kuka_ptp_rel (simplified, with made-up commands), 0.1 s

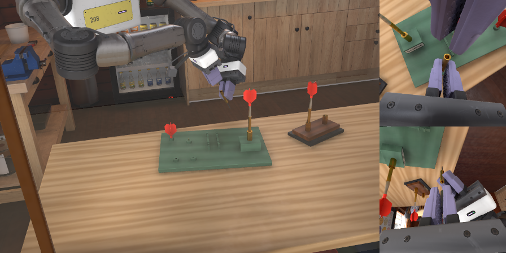R joints 76 24 -88 104 -110 65 -163, 504 25 199, 18 39 -90, -90 43 1, 7. L joints 38 35 -53 106 -116 57 142, 516 68 131, 27 -67 -70, -96 -13 -25, 7. Torso joints 610. Base. Camera 1176 -883 620, -58 67 -46, 78 63 -6

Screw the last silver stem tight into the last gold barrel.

R: PTP_REL {A1 -0.11, A2 -0.22, A3 -0.19, A4 -0.19, A5 -0.43, A6 -0.10, A7 0.08}
L: GRIP(0.3)
